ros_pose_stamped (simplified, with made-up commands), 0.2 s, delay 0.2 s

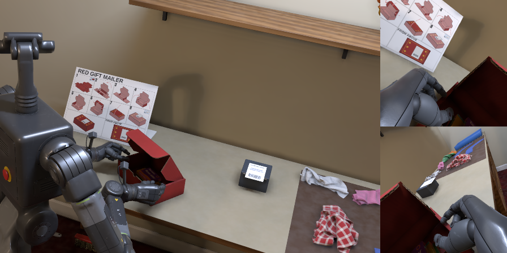R 434 -120 87, 80 49 -34, 52 -85 0, 12, tips 15 28 124, 15 66 125, 7 43 74, -10 41 65, -21 40 58. L 449 102 87, 73 -59 -34, -63 -78 0, 13, tips 15 -27 124, 15 -67 126, 6 -43 74, -10 -41 64, -22 -40 58. Base. Camera -495 -1154 1114, 63 61 -48, 74 -67 12
right_pose: {position: {x: 0.4343, y: -0.1201, z: 0.0869}, orientation: {x: -0.788, y: -0.223, z: -0.552, w: 0.155}}
right_gripper: {position: 0.0119}
right_thumb: {thumb_x: 0.0146, thumb_y: 0.0279, thumb_z: 0.1244}
right_index: {index_x: 0.0153, index_y: 0.0663, index_z: 0.1253}
right_middle: {middle_x: 0.0066, middle_y: 0.0434, middle_z: 0.0739}
right_ring: {ring_x: -0.0099, ring_y: 0.0410, ring_z: 0.0649}
right_little: {little_x: -0.0213, little_y: 0.0397, little_z: 0.0576}
left_pose: {position: {x: 0.4494, y: 0.1017, z: 0.0865}, orientation: {x: 0.773, y: -0.272, z: 0.540, w: 0.191}}
left_gripper: {position: 0.0127}
left_thumb: {thumb_x: 0.0147, thumb_y: -0.0272, thumb_z: 0.1244}
left_index: {index_x: 0.0150, index_y: -0.0667, index_z: 0.1256}
left_middle: {middle_x: 0.0059, middle_y: -0.0432, middle_z: 0.0737}
left_ring: {ring_x: -0.0099, ring_y: -0.0409, ring_z: 0.0641}
left_little: {little_x: -0.0216, little_y: -0.0400, little_z: 0.0582}
base: {forward: 0.0000, left: 0.0000, turn_left: 0.000}

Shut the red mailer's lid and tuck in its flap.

right_pose: {position: {x: 0.4073, y: -0.1643, z: 0.1057}, orientation: {x: -0.789, y: -0.268, z: -0.531, w: 0.153}}
right_gripper: {position: 0.0099}
right_thumb: {thumb_x: 0.0148, thumb_y: 0.0290, thumb_z: 0.1244}
right_index: {index_x: 0.0153, index_y: 0.0649, index_z: 0.1254}
right_middle: {middle_x: 0.0066, middle_y: 0.0435, middle_z: 0.0741}
right_ring: {ring_x: -0.0099, ring_y: 0.0406, ring_z: 0.0660}
right_little: {little_x: -0.0213, little_y: 0.0386, little_z: 0.0594}
left_pose: {position: {x: 0.4213, y: 0.1481, z: 0.1185}, orientation: {x: 0.774, y: -0.322, z: 0.513, w: 0.182}}
left_gripper: {position: 0.0321}
left_thumb: {thumb_x: 0.0147, thumb_y: -0.0137, thumb_z: 0.1245}
left_index: {index_x: 0.0151, index_y: -0.0799, index_z: 0.1256}
left_middle: {middle_x: 0.0062, middle_y: -0.0435, middle_z: 0.0737}
left_ring: {ring_x: -0.0099, ring_y: -0.0399, ring_z: 0.0660}
left_little: {little_x: -0.0215, little_y: -0.0390, little_z: 0.0594}
base: {forward: 0.0001, left: -0.0001, turn_left: 0.000}
